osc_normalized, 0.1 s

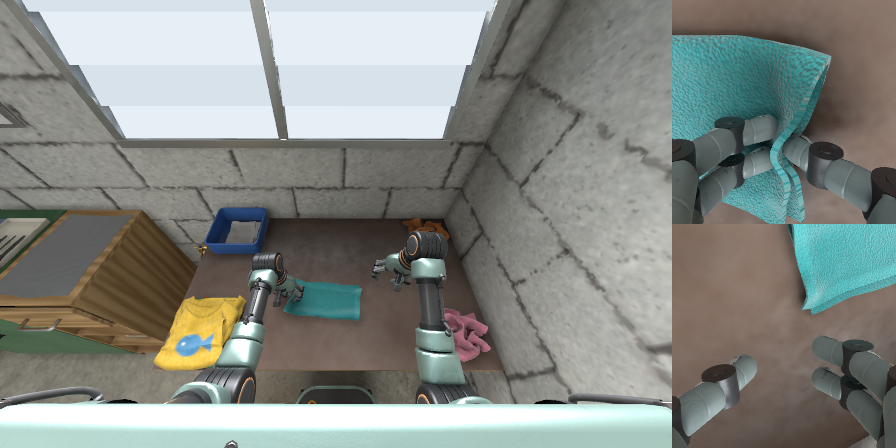R 459 -161 162, 14 21 -97, 32 91 24, 36, tips 0 -27 145, 12 26 147, -12 26 146. L 457 161 17, -1 -16 -99, 10 98 -16, 4, tips 0 8 139, 12 -12 143, -12 -13 143. Base. Head 0 50. Camera 131 -1 826, 64 0 -77, 0 -100 0

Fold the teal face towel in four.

[0.000, 0.000, 0.000, 0.000, 0.000, 0.000, 0.43, 0.000, 0.000, 0.000, 0.000, 0.000, 0.000, 0.000, 0.000, 0.000, 0.002, -0.004, -0.003, -0.020, 0.000, 0.000, 1.00, 0.000, 0.011, 0.007, 0.000, -0.008, 0.003, 0.000, -0.008, 0.000, 0.000, 0.000, 0.000, 0.000, 0.000]
